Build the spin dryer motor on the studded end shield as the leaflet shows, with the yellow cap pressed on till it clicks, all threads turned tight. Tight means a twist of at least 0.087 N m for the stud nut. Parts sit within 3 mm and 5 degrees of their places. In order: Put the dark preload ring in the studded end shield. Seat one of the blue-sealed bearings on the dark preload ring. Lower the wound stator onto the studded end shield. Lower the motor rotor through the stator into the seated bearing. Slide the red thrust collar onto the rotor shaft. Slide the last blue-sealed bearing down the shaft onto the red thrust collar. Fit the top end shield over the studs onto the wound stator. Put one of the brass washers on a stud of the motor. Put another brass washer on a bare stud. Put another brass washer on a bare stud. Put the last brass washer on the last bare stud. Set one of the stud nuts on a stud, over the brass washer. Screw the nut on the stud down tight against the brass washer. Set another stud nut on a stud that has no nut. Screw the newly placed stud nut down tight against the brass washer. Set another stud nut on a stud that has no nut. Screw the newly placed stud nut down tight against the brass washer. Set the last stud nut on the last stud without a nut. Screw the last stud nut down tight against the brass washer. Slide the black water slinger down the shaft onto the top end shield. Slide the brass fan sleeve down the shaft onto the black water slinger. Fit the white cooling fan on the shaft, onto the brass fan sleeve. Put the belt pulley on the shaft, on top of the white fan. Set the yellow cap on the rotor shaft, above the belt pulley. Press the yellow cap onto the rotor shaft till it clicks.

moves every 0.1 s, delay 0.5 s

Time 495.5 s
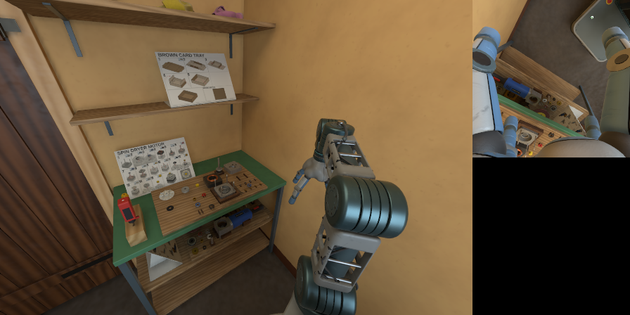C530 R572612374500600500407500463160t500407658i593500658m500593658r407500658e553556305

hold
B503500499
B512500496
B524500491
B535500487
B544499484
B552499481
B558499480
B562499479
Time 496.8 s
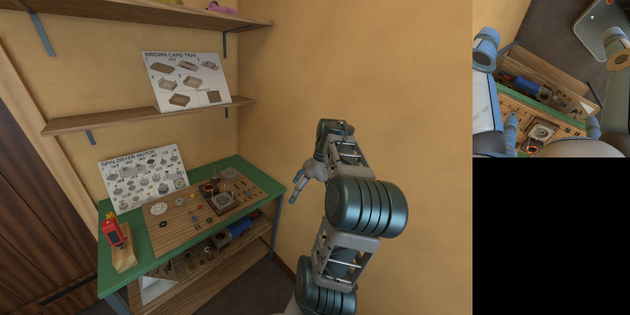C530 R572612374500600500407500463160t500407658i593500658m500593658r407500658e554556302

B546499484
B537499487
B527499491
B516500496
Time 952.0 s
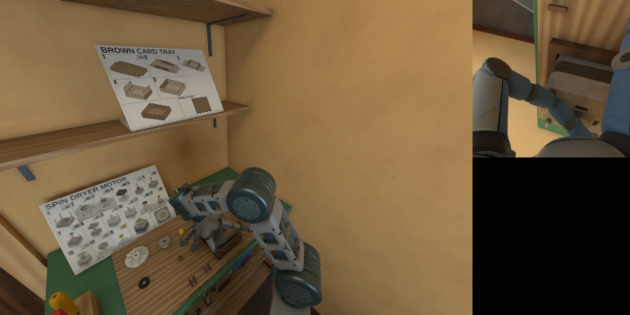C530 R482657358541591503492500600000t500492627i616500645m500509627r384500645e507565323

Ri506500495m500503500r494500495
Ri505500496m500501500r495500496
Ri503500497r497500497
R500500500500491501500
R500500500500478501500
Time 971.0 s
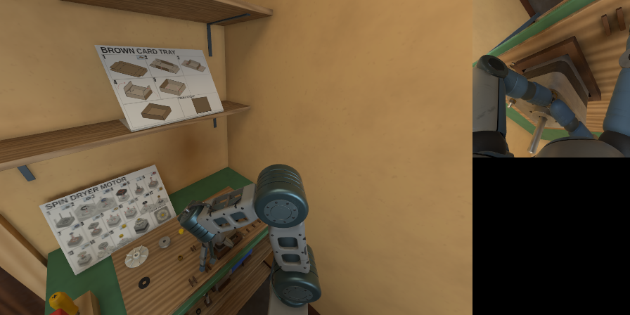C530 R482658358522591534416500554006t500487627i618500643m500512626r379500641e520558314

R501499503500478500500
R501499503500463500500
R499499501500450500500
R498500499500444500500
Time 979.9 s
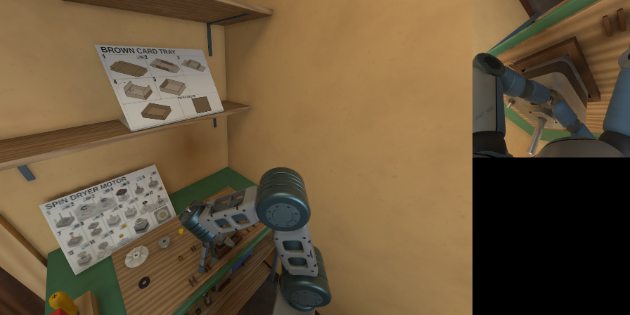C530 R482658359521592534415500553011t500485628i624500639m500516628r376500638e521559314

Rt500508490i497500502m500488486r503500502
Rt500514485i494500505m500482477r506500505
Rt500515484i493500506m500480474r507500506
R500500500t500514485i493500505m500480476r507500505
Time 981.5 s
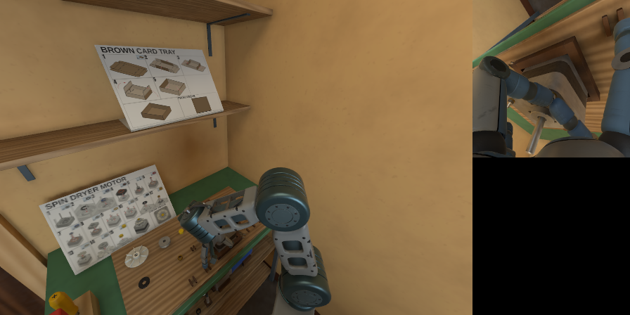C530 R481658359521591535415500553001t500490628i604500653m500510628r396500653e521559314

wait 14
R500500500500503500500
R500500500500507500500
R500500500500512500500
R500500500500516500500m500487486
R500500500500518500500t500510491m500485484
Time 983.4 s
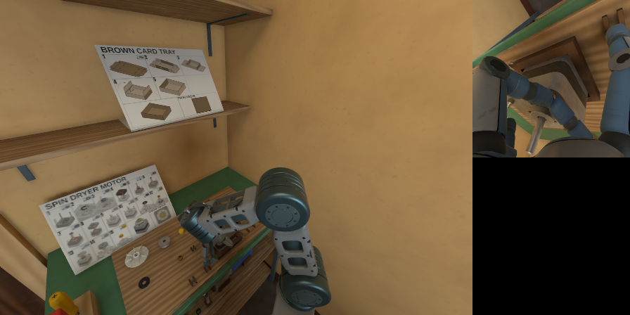C530 R481658359521591535415500553001t500490628i597500656m500510628r403500656e521559314

R500501500500518500500t500511489m500484481
R501501500500518500500t500513487m500482478
R501501500500518500500t500514485m500480476
R501501500500518500500t500515483m500479473
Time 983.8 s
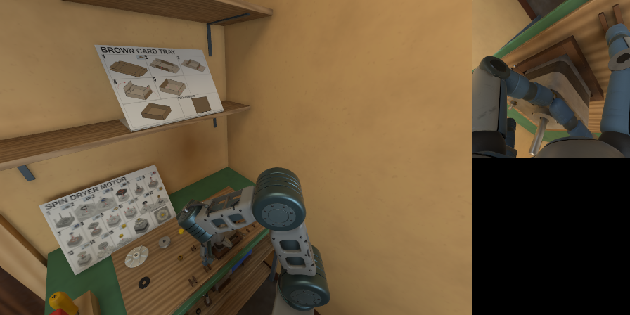C530 R482658359525591532421500561001t500490628i597500656m500510628r403500656e518560314

R501501500500516500500t500515483m500482479e494508504
R501501500500510500500
Rt500515482
hold
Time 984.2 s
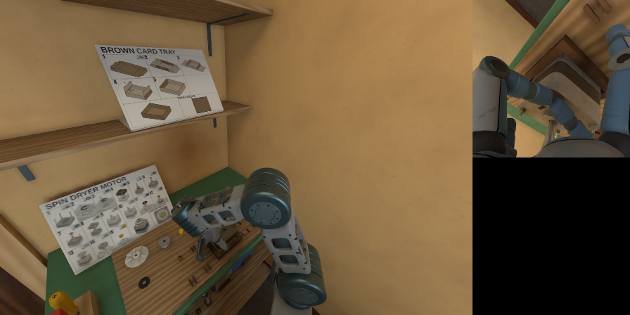C530 R482658358532591526437500577002t500489629i597500656m500510628r403500656e514562317

hold
R500500500500500500500
hold
Rt500516481m500482480
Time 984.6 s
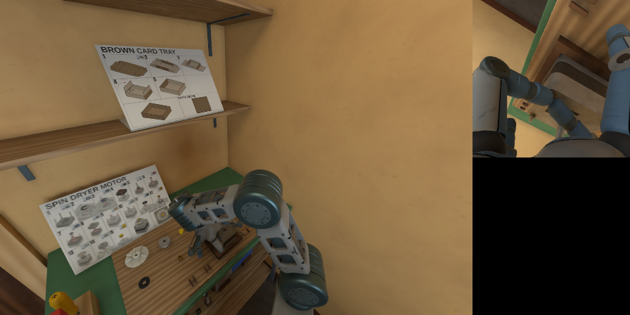C530 R482658358537591517458501591000t500490629i597500656m500508625r403500656e510564319

hold
Rt500510489m500488489
R501501500501500501500t500502498m500498498
Rt500498500m500502500
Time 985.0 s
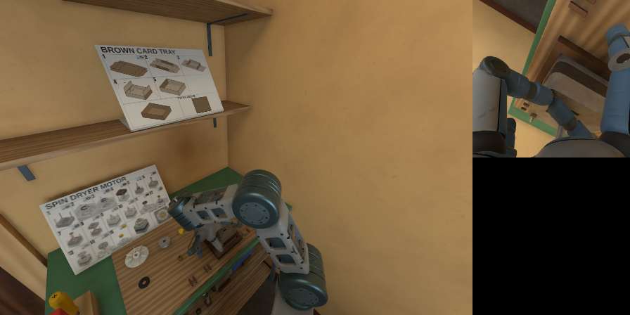C530 R482657358538591516458501591000t500489629i597500656m500508625r403500656e510564319

Rt500496500m500504500
Rt500494500m500505500
hold
Ri505500498m500503501r495500498
Rt500500499i514500492r486500492
Ri518500490m500502501r482500489
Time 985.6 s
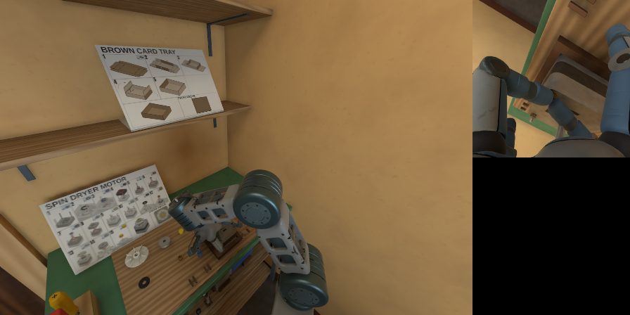C530 R482658358537591517458500591001t500489629i597500656m500509625r403500656e511564319

R499495500500501502500t500491499i516500489m500511501r484500489
R498483499498501505500t500488499i514500490m500514501r485500489
R490477496497502506500t500489500m500512501r491500493
R474484489498505504500i506500494r493500495
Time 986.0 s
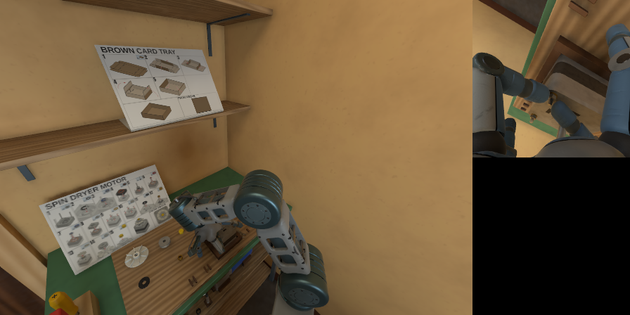C530 R482658358537591517458500591011t500484629i598500656m500513625r402500656e511564319

R460494483499507503500i504500496
R454499479498508504500r498500498
R454500479498508505500
R454502480498508507500
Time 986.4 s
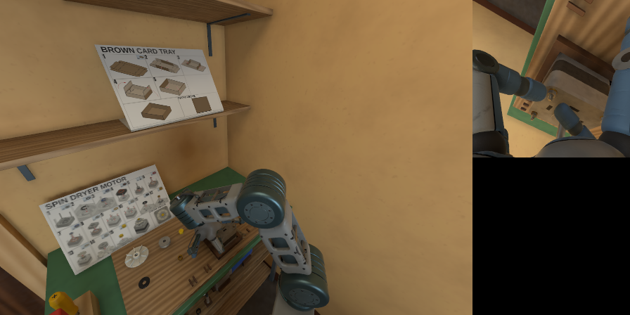C530 R482655358534593516459500591025t500477628i617500644m500522627r383500644e514563318

R453502480497508508500e484515501
R455501479497508509500
R455501479498509509500
R453502480498508509500
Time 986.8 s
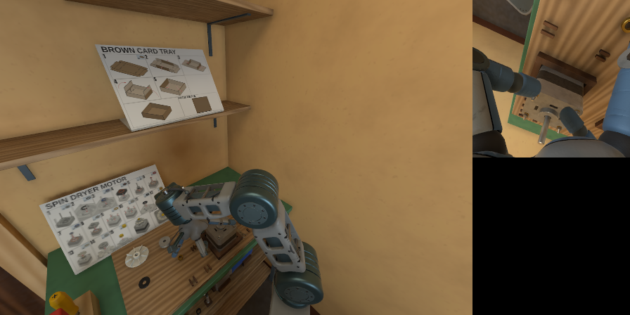C530 R469650352530595511466499594037t500472628i623500639m500528627r377500639e508564318

R453502480498508510500
R454502480499508510500
R457505481499508509500
R462512484499507508500e482515500
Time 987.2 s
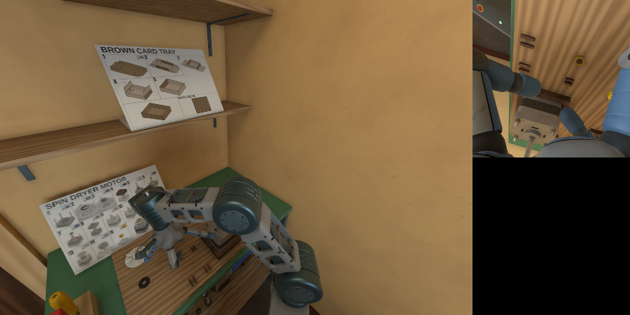C530 R446651342520598504480500598037t500472628i624500639m500528627r376500638e498570319

R473521488499505506500e488517499
R487532494
R496537499
R500532501
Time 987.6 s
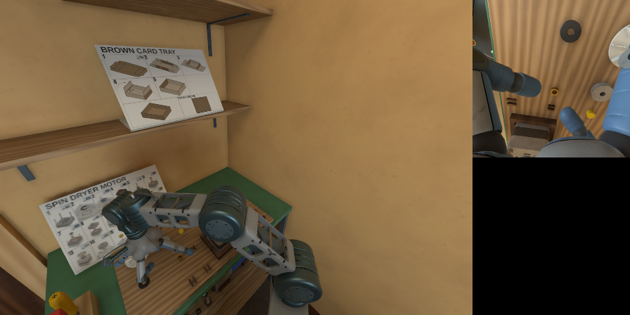C530 R425652333508600501492499600037t500472628i624500639m500528627r376500638e490576319

R501521500
R501509500
R501503500500500501500
hold
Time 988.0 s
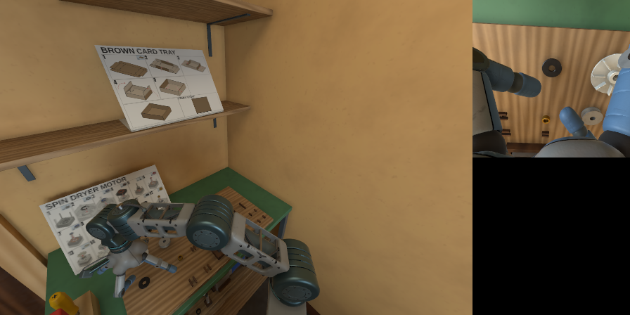C530 R413661328501600500500500600037t500472628i624500639m500528627r376500638e483583318

R500500500
R500503500
R500510500
R500517500
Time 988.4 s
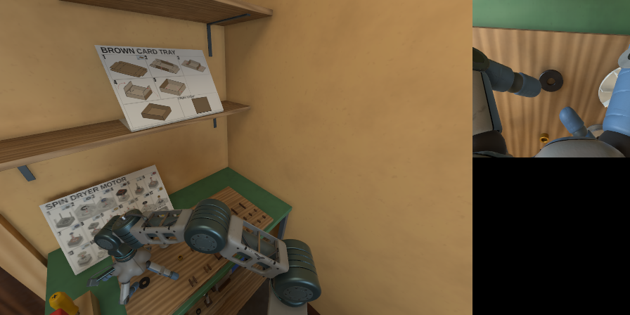C530 R413670328501600500500500600037t500472628i624500639m500528627r376500638e482586319

R500520500
R500519500
R500515500
R500511500
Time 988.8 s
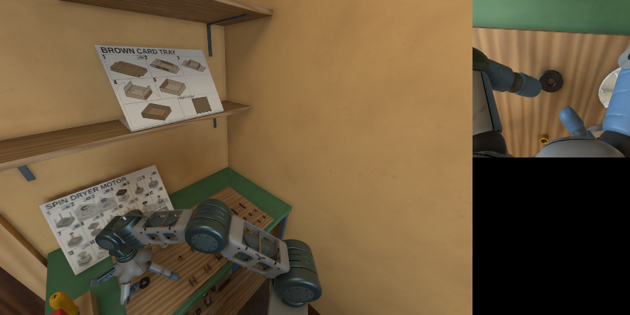C530 R413671328500600500500500600037t500472628i624500639m500528627r376500638e482586319

hold
hold
hold
Rt500504500m500496500
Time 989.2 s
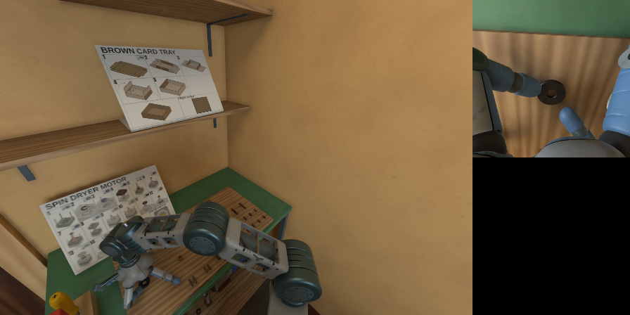C530 R413679328500600500500500600037t500472628i624500639m500528627r376500638e481589319

Rt500505500m500495500
Rt500505500m500495500
Rt500505500m500495500
Rt500501500m500499500
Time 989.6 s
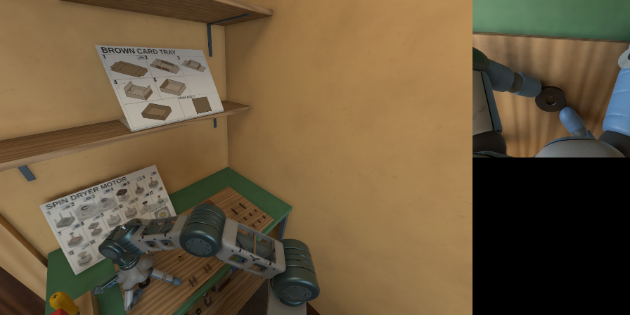C530 R413681328503600500500500600037t500472628i624500639m500528627r373500635e479590319

Rt500502498m500497498r504500504
Ri497500502m500497497r506500506
Rt500503498i496500503m500496497r507500507
R501503501t500502499i495500504
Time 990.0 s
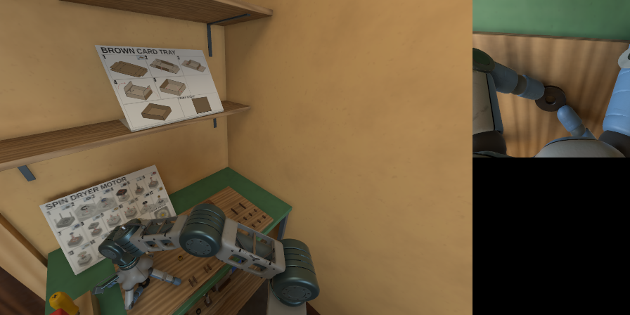C530 R413681328503600500500500600028t500477628i624500639m500524628r373500635e478590319

R500496501i494500505r507500507
R500485501m500496497
R500470500t500503498i494500504m500495497r507500507
R501458500i493500505r506500505e511485499
R500451500i493500505m500494496r505500504e510486499
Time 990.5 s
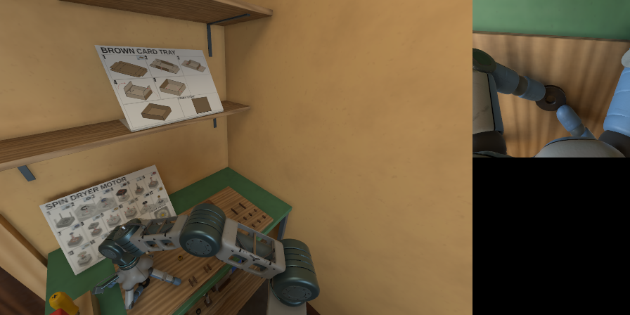C530 R413681328503600500500500600026t500477627i621500641m500523627r374500636e478590319

R500449501
R510454506t500504497i493500504m500493495r504500503
R522464515t500505497i494500504r505500504
R534475523t500505496i494500504m500492494r506500504
